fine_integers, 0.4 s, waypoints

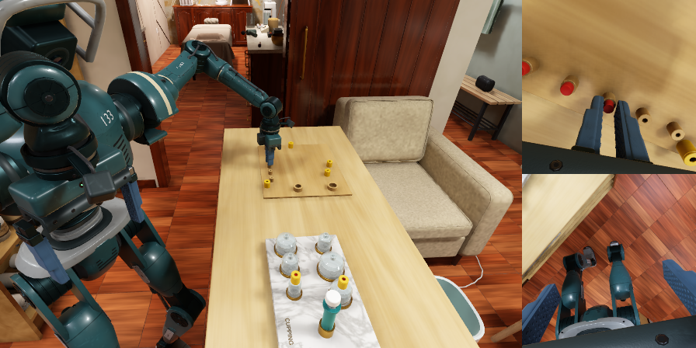R 341 -142 331, 0 0 -100, 0 -100 0, 110. L 239 568 39, 0 0 -100, 71 -70 0, 14. Base. Camera 667 -290 637, -39 72 -57, 88 48 0
34132,-14173,33067,-31390,18,-12,11000,23897,56803,3879,28938,12155,-75,1374,0,0,0

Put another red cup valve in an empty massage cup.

34131,-14175,33066,-31390,18,-12,11000,23894,56805,4630,28938,12154,-76,677,-6,6,1
